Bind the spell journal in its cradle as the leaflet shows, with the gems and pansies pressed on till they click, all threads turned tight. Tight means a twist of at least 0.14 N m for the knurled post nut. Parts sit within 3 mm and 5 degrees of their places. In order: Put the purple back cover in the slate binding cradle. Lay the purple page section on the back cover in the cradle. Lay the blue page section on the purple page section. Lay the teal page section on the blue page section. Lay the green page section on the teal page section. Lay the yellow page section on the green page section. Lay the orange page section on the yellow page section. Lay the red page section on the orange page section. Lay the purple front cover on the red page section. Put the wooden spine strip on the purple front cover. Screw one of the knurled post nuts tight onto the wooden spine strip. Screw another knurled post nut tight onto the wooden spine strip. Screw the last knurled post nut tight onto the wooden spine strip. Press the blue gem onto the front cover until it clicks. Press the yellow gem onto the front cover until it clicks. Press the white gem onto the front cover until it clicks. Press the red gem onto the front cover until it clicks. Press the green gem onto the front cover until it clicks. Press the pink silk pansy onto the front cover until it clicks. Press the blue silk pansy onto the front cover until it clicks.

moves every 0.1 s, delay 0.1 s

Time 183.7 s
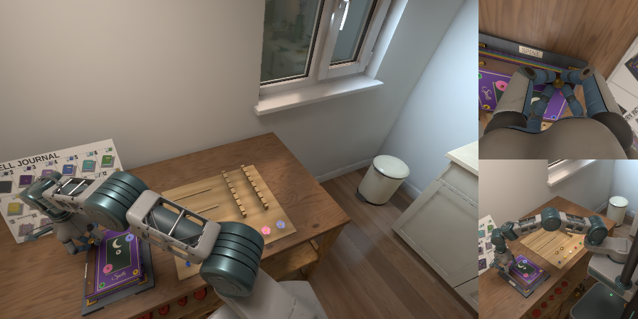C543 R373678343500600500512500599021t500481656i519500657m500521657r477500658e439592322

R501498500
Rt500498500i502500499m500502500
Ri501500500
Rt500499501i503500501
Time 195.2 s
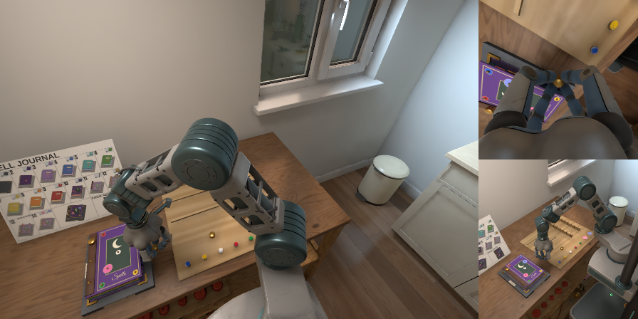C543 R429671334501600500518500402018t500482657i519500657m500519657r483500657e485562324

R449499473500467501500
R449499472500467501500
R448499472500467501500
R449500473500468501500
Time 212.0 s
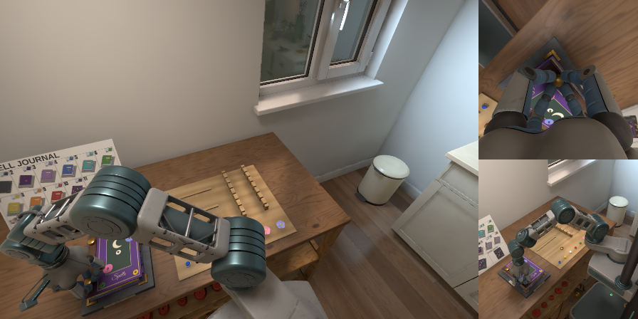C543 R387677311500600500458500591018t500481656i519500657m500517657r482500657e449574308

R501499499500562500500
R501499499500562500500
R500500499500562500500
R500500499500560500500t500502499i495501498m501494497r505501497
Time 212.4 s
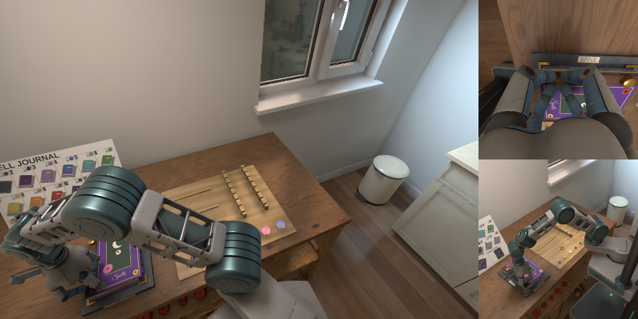C543 R387677311500600500545500589018t500481656i519500657m500517657r482500657e448573307

R500500500500548500500t500501499i499500499m500498499r502500499
R500499500500532500500t500499500i501500500m500501500r499500500
R500499500500516500500t500497500i503500500m500503500r497500500
Rr498500500
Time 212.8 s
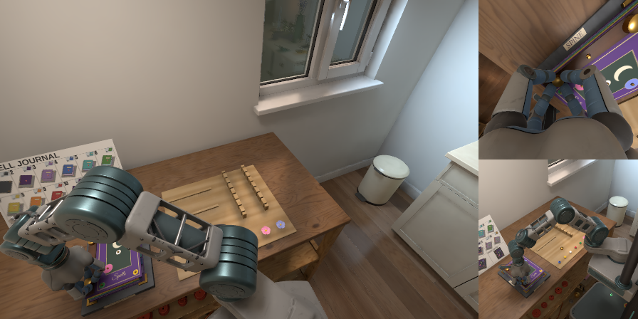C543 R387677311500600500591500541019t500480656i520500657m500518657r481500657e447571306

hold
Rt500500501m500503500r497500500
Rt500500501i501500500
R500500500500487500500t500499501i502500501
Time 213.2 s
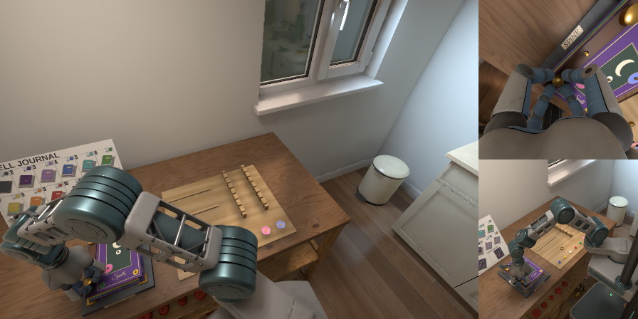C543 R387677311500600500593500537025t500478657i522500657m500522657r478500657e447571305

R500499500500463501500m500502500
R500498500500445501500e505504506
R500498500500438500500
R500499501500437500500
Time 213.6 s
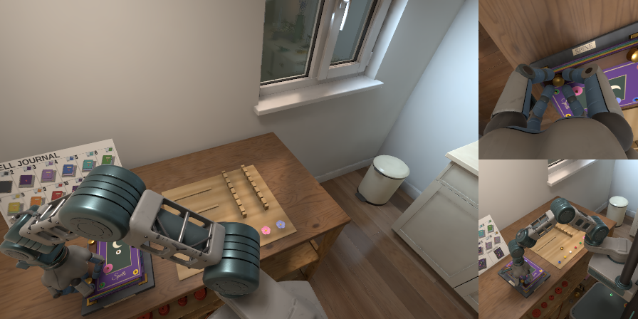C543 R387676311500600500550500586028t500477658i523500657m500523657r477500657e448573307

R500500500500437500500
R500500500500438500500
R500500500500438500500
R500500500500438500500
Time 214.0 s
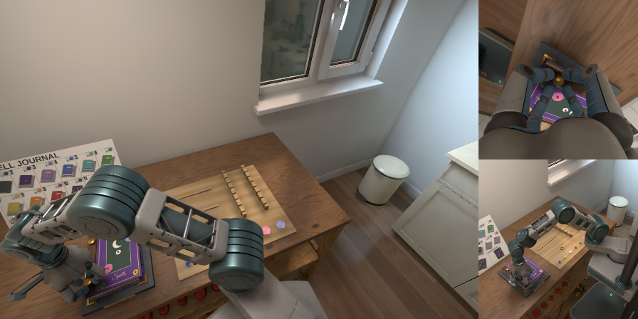C543 R387676311500600500464500593028t500477658i523500657m500524657r477500657e449574308

R501500500500438500500
R501500500500438500500
R500500500500437500500
R500500500500437500500
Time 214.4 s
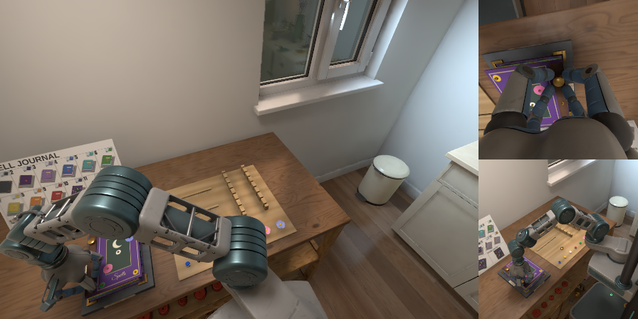C543 R387676311500600500405500530028t500477658i523500657m500524657r477500657e450575309

R500500500500437500500
R500500500500438500500
R500500500500438500500
R500500500500438500500
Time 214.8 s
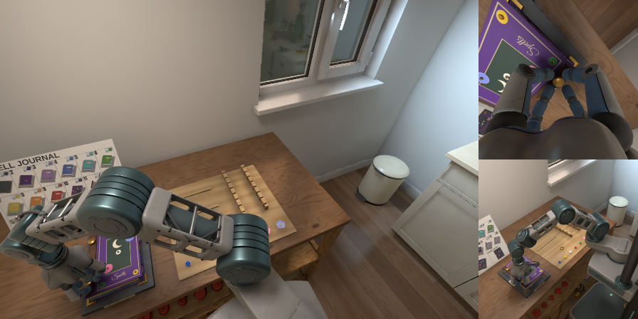C543 R387676311500600500411500454028t500477658i523500657m500524657r477500657e450576310

R500500500501438500500e503505501
R500500500501437500500
R500500500500437500500
R500500500500438500500
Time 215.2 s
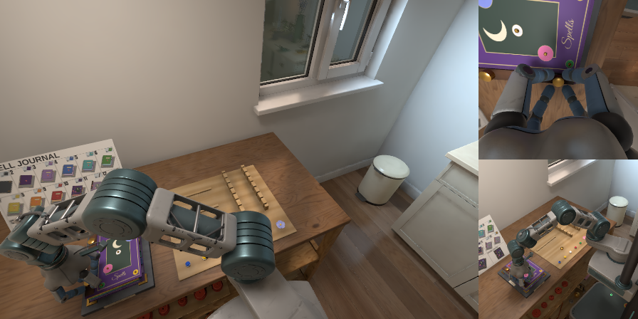C543 R387677311500600500481500402028t500477658i523500657m500524657r477500657e451578310

R500499500500438500500
R501499500500438500500
R500500499500437500500
R500501500500446500500t500505500i495500500m500496500r504500500
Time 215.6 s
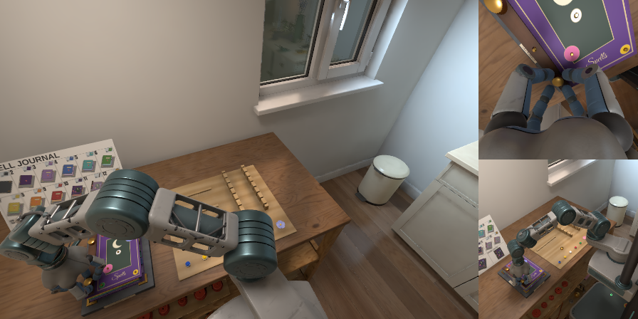C543 R387676311500600500564500424028t500477658i523500657m500524657r477500657e451579311

R500501500500460500500
R501501500500477501500t500505500i495500500
R500500500500490501500t500501500i495500500m500496501r504500501
Ri499500500m500496501r504500501
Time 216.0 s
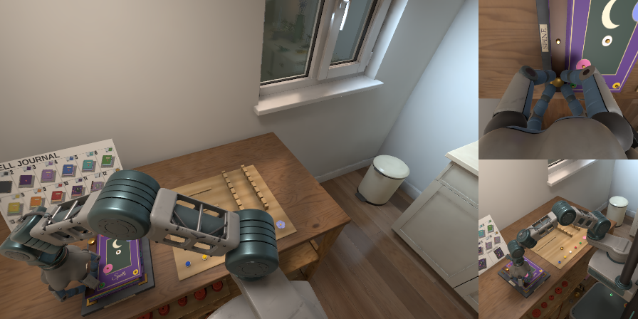C543 R387677311500600500593501464020t500481658i519500658m500520657r480500657e452579311

Rm500496500r499500500
Rt500504499i495500498m500497498r504500498
R500501500500504500500t500507497i490500495m500493495r508500495
R500500500500525500500m500493496r509500496
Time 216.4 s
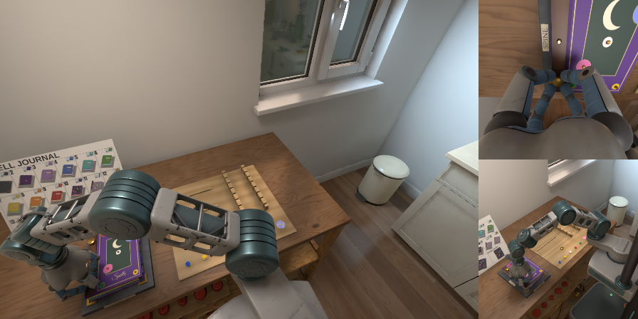C543 R387677311499600500593501463018t500482658i518500658m500519657r481500658e452579311

R500500500500548500500i491500496e500501500
R500500500500560500500
R501500500500562500500
R500500500500563500500
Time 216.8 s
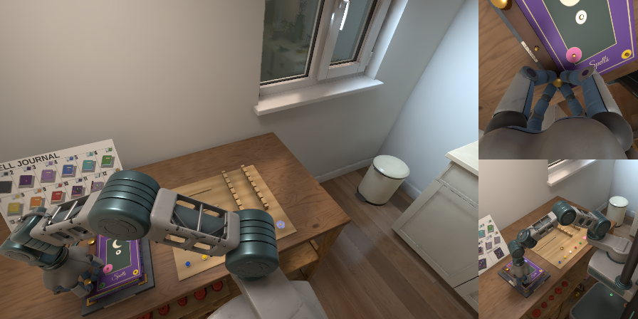C543 R387677311500600501542501409017t500482657i518500657m500518657r481500657e451579311

R500500500500563500500
R500500500499562500500
R500500500499562500500
R500500500500563500500
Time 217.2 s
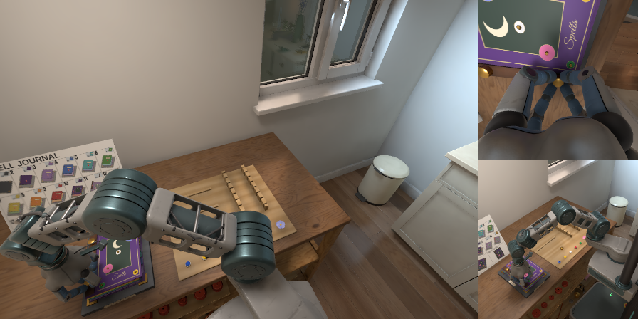C543 R387677311500600500455500411017t500482657i518500658m500518657r482500657e451578310

R500500500500563500500
R500500500500562500500
R500500500500562500500
R500500500500563500500e499501500
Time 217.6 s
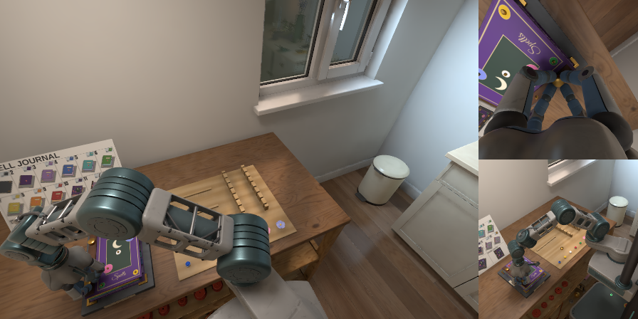C543 R387677311500600500402500479017t500482657i518500658m500518657r482500657e450576309

R500500500499563500500
R501500501499562500500
R500500500500562500500
R500500500500563500500
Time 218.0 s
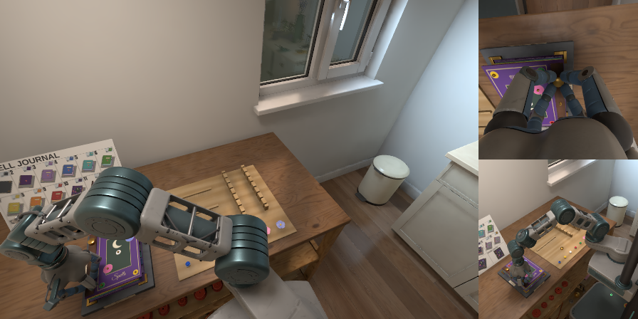C543 R387677311500600500423500563017t500482657i518500658m500518657r482500657e449575309

R501500500500563500500
R501500500500563500500
R501500500500562500500
R501500500500562500500
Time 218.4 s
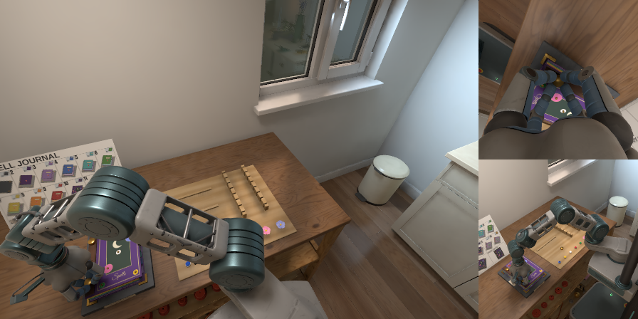C543 R387677311500600500491500600017t500482657i518500658m500519657r482500657e448574308

R501500500500562500500
R501500500500563500500
R501500500500560500500t500503498i494500497m500494497r506500497
R501500500500547500500t500501499i498500499m500498499r502500499
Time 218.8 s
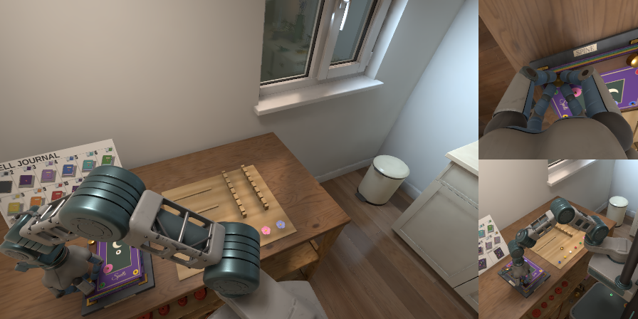C543 R387677311500600500572500570017t500482657i518500658m500518657r482500657e448572307

R501500500500532500500t500499500i501500500m500501500r499500500
R500500500500516500500t500497500i503500500m500504500r497500500
R500500500500506500500t500496500i504500500m500505500r495500500
hold
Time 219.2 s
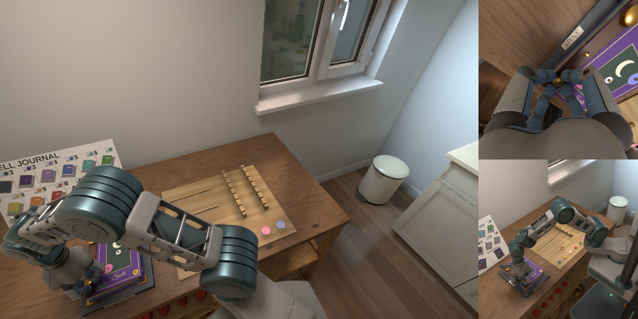C543 R387677311500600500593500536024t500479657i521500658m500521657r479500657e447572306

Ri503500500m500502500
Rt500499500r499500500
R500499500500486500500
R500499500500462500500
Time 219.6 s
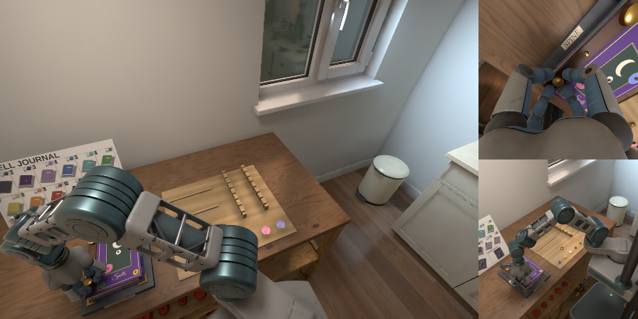C543 R387677311500600500593500538028t500477657i524500658m500523657r476500658e447572306

R500499500500445500500
R500499500500439500500
R500500500500438500500e504505505
R501500500500437500500
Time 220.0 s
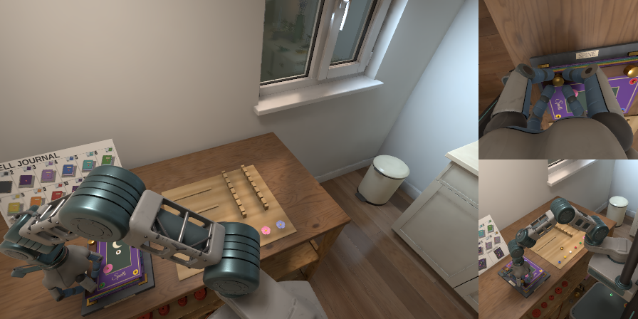C543 R387677311500600500530500595028t500477657i524500658m500523657r476500658e448573307

R501500501500437500500
R500499500500437500500
R500500500500438500500
R500500500500438500500
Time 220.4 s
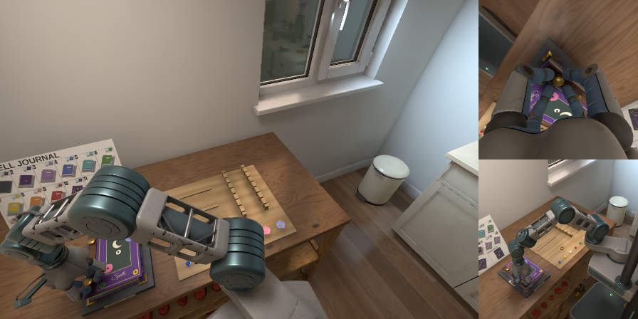C543 R387677311500600500444500583028t500477657i524500658m500523657r476500658e449574308

R500500500500438500500
R500500499500437500500
R500500501500437500500
R500500500500438500500
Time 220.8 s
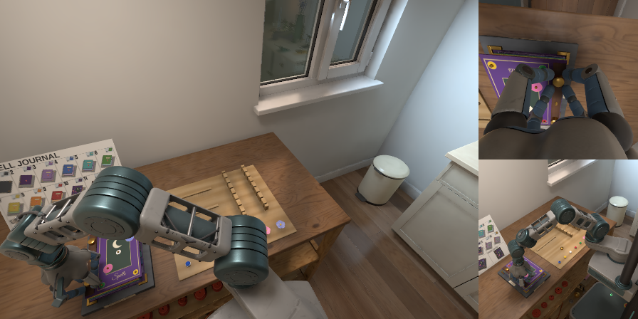C543 R387677311500600500402500519028t500477657i524500658m500523657r476500658e449575309

R500500500500438500500
R500500500500438500500e502506503
R500500500500438500500
R501500500500437500500
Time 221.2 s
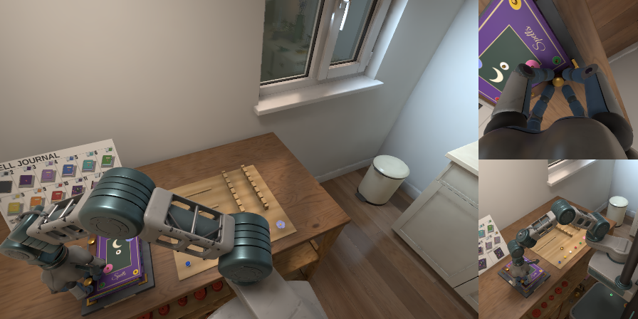C543 R387677311500600500424500436028t500477657i524500658m500523657r476500658e450577310

R500500500500437500500
R500500500501438500500
R500499500501438500500
R500499500500438500500
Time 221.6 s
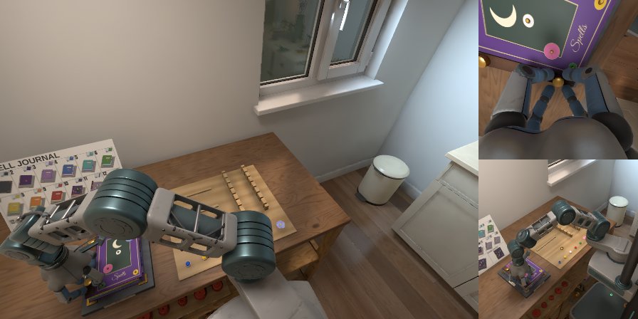C543 R387677311500600500514500401028t500477657i524500658m500523657r476500658e451578310

R500500500500437500500
R500501500500437500500
R500501500500446500500t500505500i494500499m500496500r505500500
R501501500500461500500
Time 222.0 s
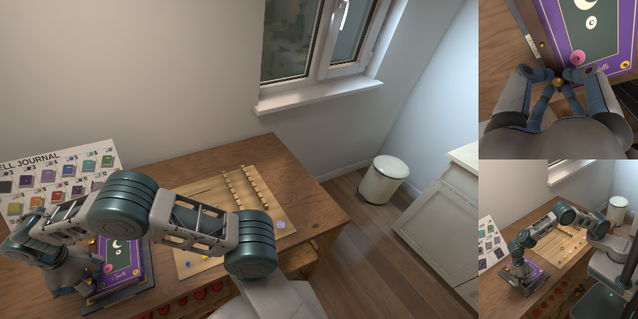C543 R387677311500600500584500446026t500477657i523500658m500523657r477500658e451579311

R501500500500477501500t500505500i494500500m500496500r505500500
R500500500500490501500i495500500m500496500r505500500
R500500500500497500500t500500499i501500500m500496500r500500499
Rt500501499i498500499m500499500r502500499
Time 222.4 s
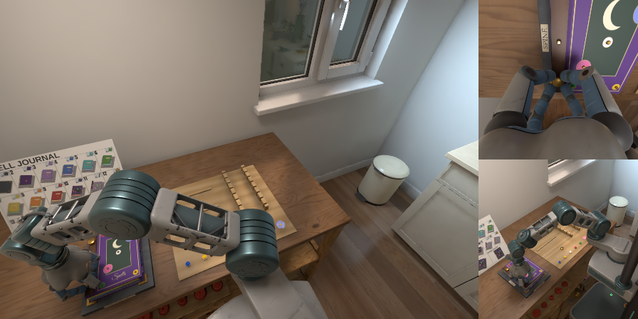C543 R387677311500600500594500465019t500481658i519500658m500519658r480500658e452579311

Rt500509496i487500493m500489494r514500493
R500500500500504500500t500517492i474500486m500477487r526500486e502503501
R500500500500524500500t500522488i468500479m500469480r533500479
R500500500500546500500m500470480
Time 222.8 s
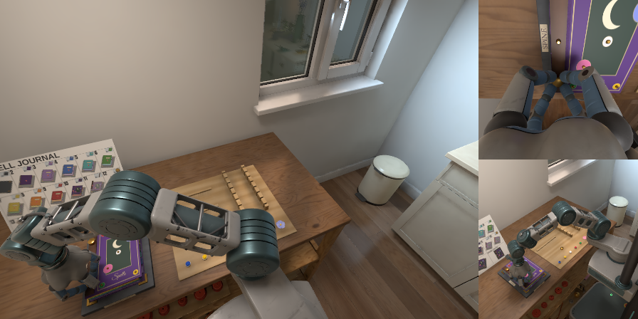C543 R387677311500600500588500453015t500483657i517500657m500517657r482500657e452580311

R500500500500557500500
R500500500500559500500
R500500500500560500500
R500501500500560500500
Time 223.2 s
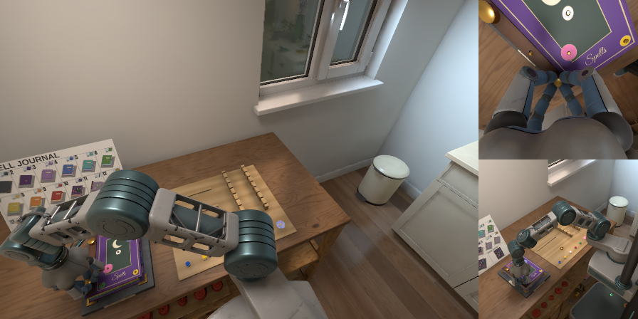C543 R386676311500600500525501403003t500489654i512500654m500511653r489500654e451578311

R501505500500560500500t500513492i476500484m500479486r523500484
R501504500500559500500
R501505500499559499500i475500483m500478485r524500484
R501505500499560499500
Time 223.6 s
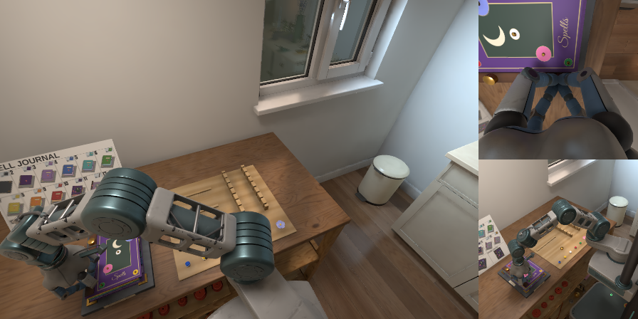C543 R387676311499600501453500412003t500489654i512500654m500511653r489500654e451577310

R501505500500560499500e499502500
R501505500500560500500
R501505500499559500500
R500505500499559500500
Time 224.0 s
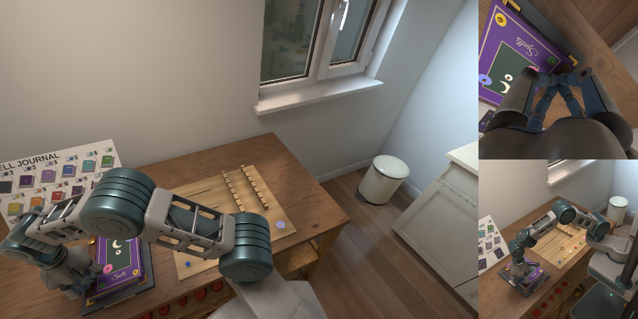C543 R387676311499600500401500489003t500489654i512500654m500511653r489500654e450576310

R500505500499560499500
R500505500500560499500
R500505500500560500500
R501505500500560500500
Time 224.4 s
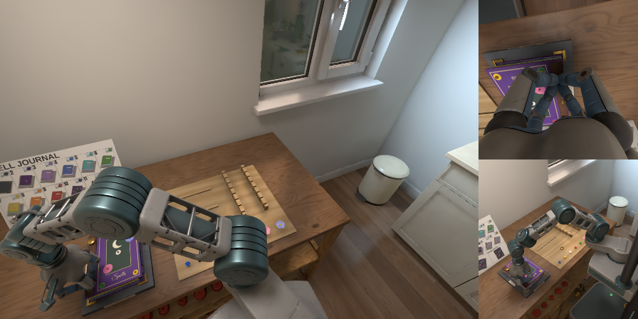C543 R387676311500600500419500559003t500489654i512500654m500511653r489500654e449575309

R500505500499560500500
R500505500500560500500
R500505500500560500500
R500505500500560500500
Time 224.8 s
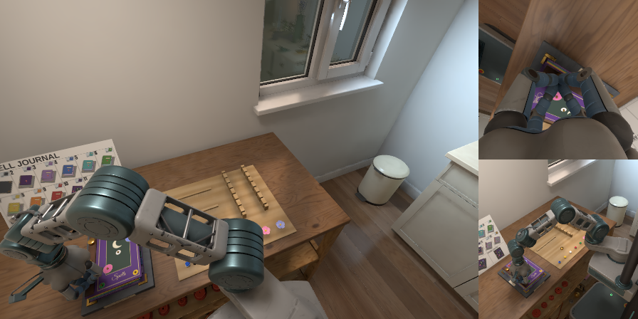C543 R387676311500600500491500600003t500489654i512500654m500511653r489500654e448574308

R500505500500560500500
R501505500500560500500
R501505500500560500500e499500499
R501505500500556500500
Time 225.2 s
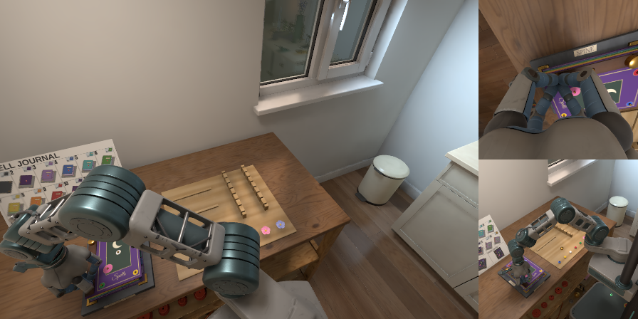C543 R387676311500600500569501572003t500489654i512500654m500511653r489500654e447572307

R501505500500537500500
hold
hold
hold
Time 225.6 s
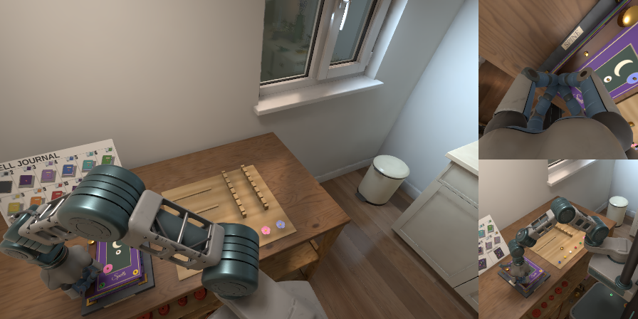C543 R387676311499600500593501537003t500489654i512500654m500511653r489500654e447571306

R501501500t500511493i478500485m500481487r521500485
R501499500t500502498i491500494m500493495r508500494
R501498500t500490502i507500501m500509502r492500501
Rt500486504i513500503m500514504r486500503
R500499500500501500500i514500504r487500504
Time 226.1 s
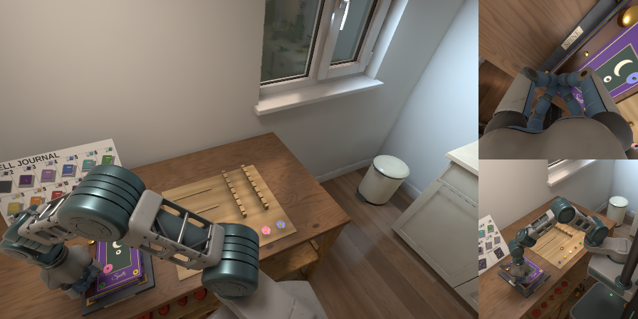C543 R387676311500600500593501537005t500488653i512500654m500511653r488500654e448571306

Ri509500503
hold
Ri501500500
hold
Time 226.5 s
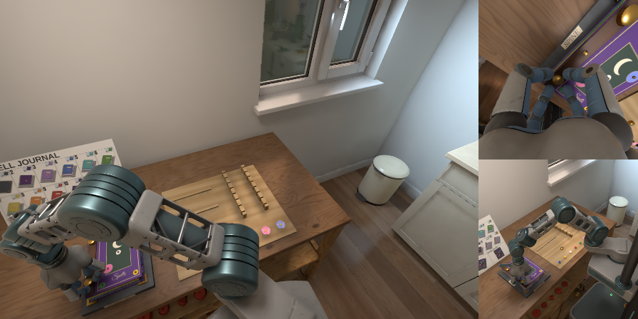C543 R387675311500600500593500536030t500475657i525500657m500524657r475500657e448571306

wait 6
R500503500500476500500t500502499i496500499m500497499r504500499
R500505500500453500500t500506498i491500497m500492497r509500497
R500504501500442500500t500502499i496500499m500497499r504500499
R501502500500441500500t500499501i502500501m500502501r498500501
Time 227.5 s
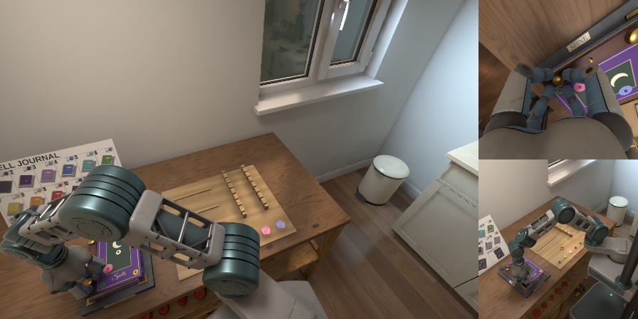C543 R387677311500600500577500564026t500477657i522500657m500522656r479500657e448572307

R501500500500441500500
R500500500500441500500r496500501
R500500500500441500500
R500500500500441500500
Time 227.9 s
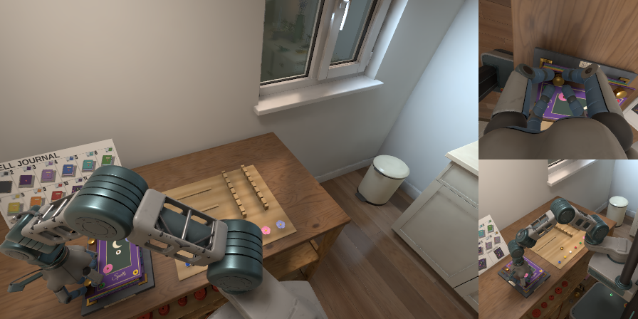C543 R387677311500600500493500600028t500476657i523500657m500523657r477500657e448574308

R500500500500441500500
R500500500500444500500
R500501500500464500500
R500502500500486500500t500505500i495500500m500495500r505500500
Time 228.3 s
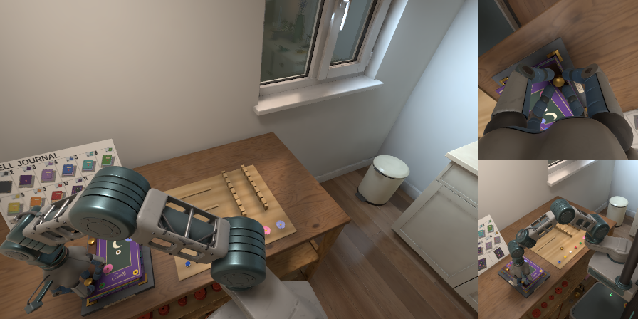C543 R387677311500600500423500564028t500476657i523500657m500524657r476500657e449575309

R500502500
Rt500505500i495500500m500495500
Rt500505500i495500500m500495500r505500500
Rt500501500i499500500m500499500r505500500
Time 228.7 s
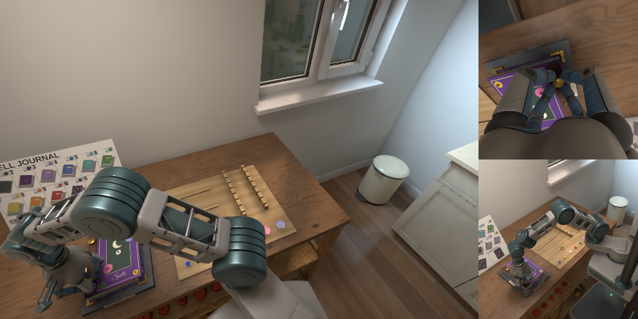C543 R387677311500600500420500560019t500481658i519500658m500519658r481500658e449575309

Rt500502499i497500499m500498499r502500499
Rt500511494i484500491m500484491r515500491
Rt500519489i471500482m500472483r527500483
R500500500500503500500r526500484
R500500500500519500500i473500484
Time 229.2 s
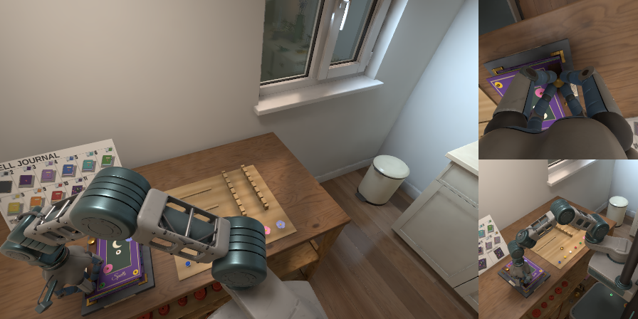C543 R387678311500600500421500561016t500483657i517500657m500518657r483500657e449575309

R500500500500537500500
R500500500500547500500t500518489i471500481m500472482r528500482e500500500
R500500500500549500500t500521488i468500479m500468479r531500479
R501500500500549500500t500522487i466500477m500467477r533500477
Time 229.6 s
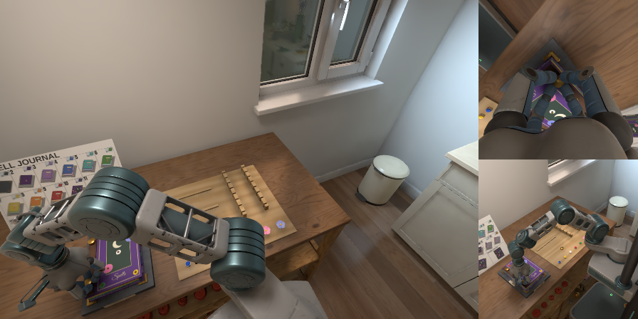C543 R387678311500600500469500595015t500483656i517500657m500517657r483500657e448575308

R500500500500546500500t500523486i465500475m500465476r534500476
R500500501500530500500
R501500501500513500500m500465475
Rr535500475
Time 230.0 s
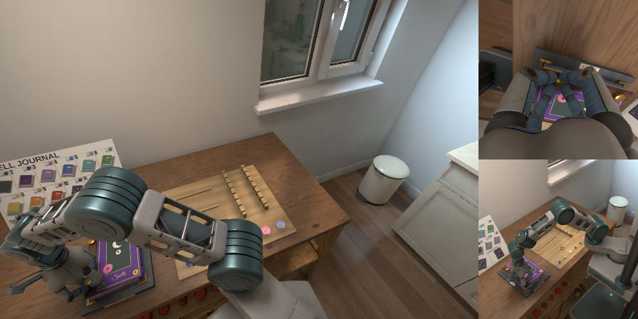C543 R387678311500600500512500599015t500484656i517500657m500518657r483500657e448574308

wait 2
Rt500512494i481500489m500481489r519500489
Rt500501500i499500500m500500501r499500500
Rt500498500i502500500m500502500r498500500
Rt500497500i502500500m500503500r497500500
hold
